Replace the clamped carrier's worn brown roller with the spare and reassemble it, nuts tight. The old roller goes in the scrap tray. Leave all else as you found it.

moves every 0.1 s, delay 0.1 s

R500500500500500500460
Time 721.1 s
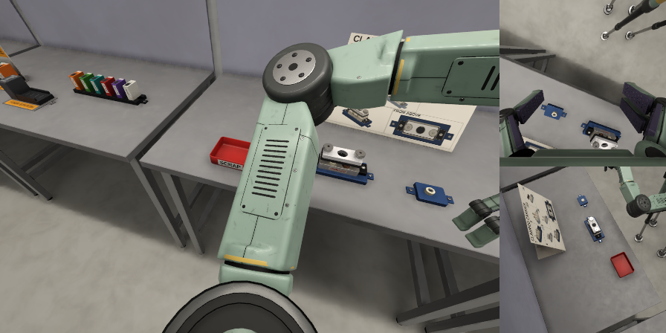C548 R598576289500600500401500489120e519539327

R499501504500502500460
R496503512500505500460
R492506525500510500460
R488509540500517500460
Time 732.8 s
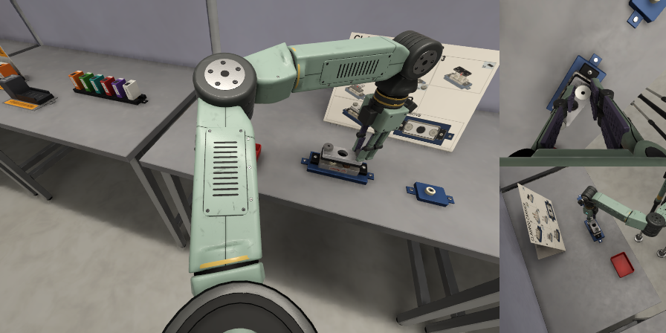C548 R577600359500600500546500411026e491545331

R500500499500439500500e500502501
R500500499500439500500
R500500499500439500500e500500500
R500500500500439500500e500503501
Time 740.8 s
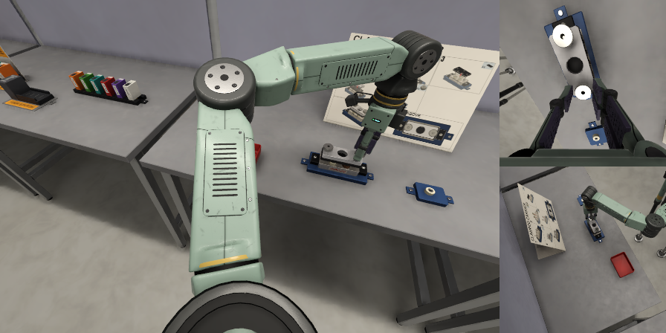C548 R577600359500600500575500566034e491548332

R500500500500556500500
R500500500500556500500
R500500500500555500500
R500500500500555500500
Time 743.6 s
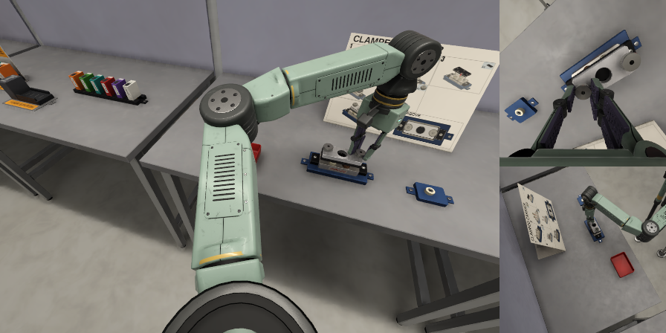C548 R577600359500600500440500580026e491558335

hold
R500500500500485500500
R500500500500468500500
R500500500500452500500
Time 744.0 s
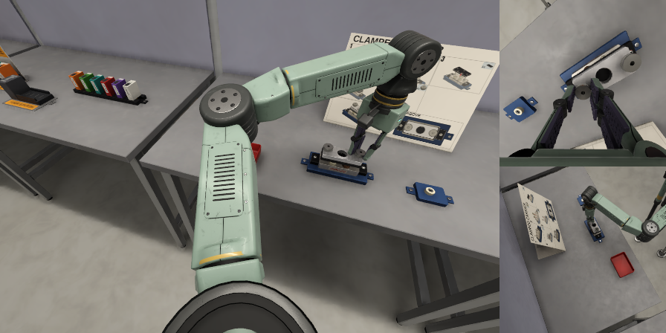C548 R577600359500600500429500570026e491558335

R500500500500444500500
R500500500500441500500
R500500500500439500500
R500500500500440500500
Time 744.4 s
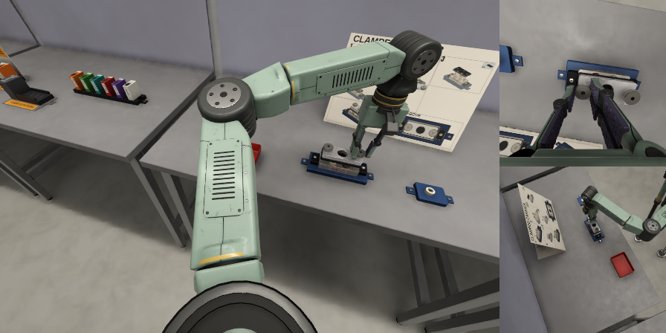C548 R577600359500600500400500496026e491554334

R499500500500439500500e499486496
R499500500500438500500
R499500500500439500500
R500500500500440500500
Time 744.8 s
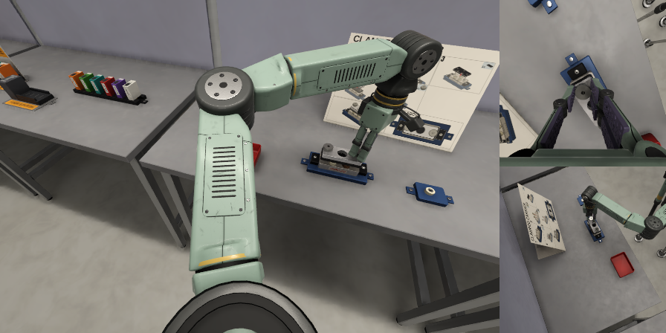C548 R577600359500600500440500420026e490548333

R500500500500438500500
R500500500500439500500e500495498
R500500499500440500500e499500500
R500500499500439500500
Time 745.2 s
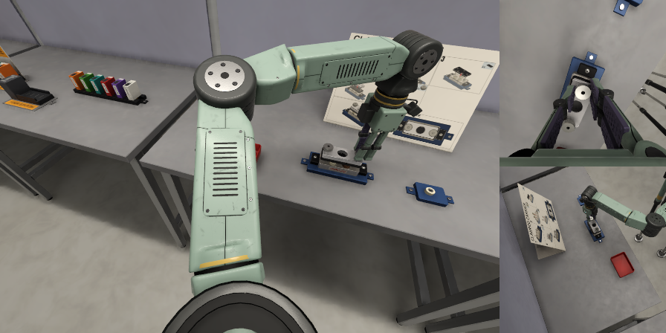C548 R577600359500600500524500403026e491545332

R500500499500438500500e499500500
R500500499500440500500
R500500499500439500500e500499499
R500500499500440500500e499504501
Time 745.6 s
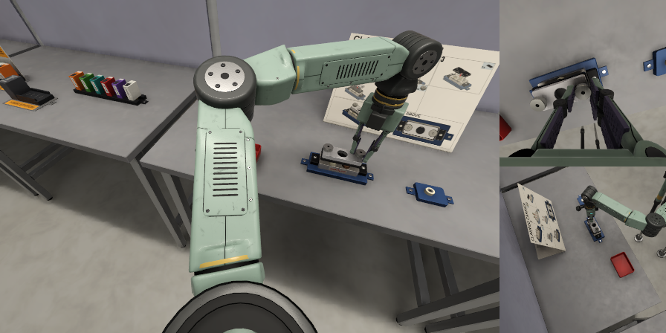C548 R577600359500600500591500459026e491544331

R500500500500439500500
R500500500500439500500e500502501
R500500500500439500500e500503501
R500500500500439500500
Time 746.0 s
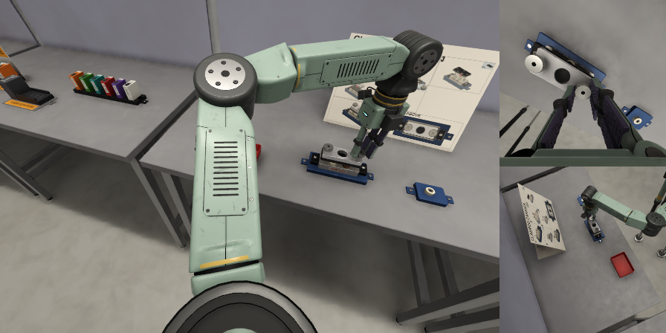C548 R576600359500600500590500544026e491545332

R500500500500442500500e500501500
R500500500500456500500
R500500500500471500510e500502501
R500500500500485500508
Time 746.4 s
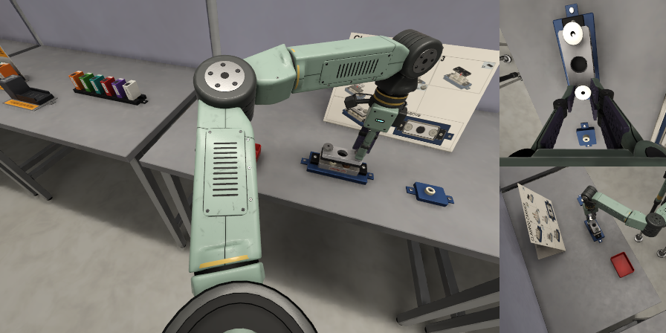C548 R577600359500600500537500593026e491545331

hold
hold
R500500500500504500500
R500500500500519500500
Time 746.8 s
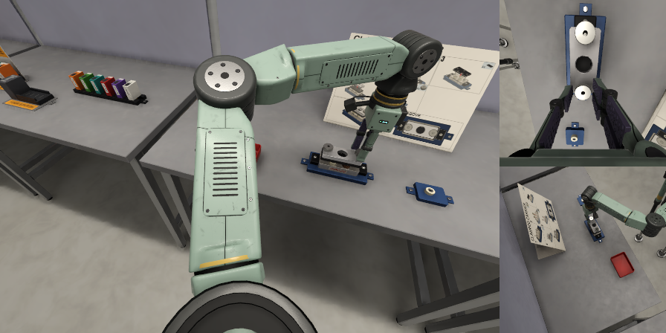C548 R577600359500600500529500596034e491545331

R500500500500536500500
R501500500500548500500
R500500500500553500500
R500500500500555500500
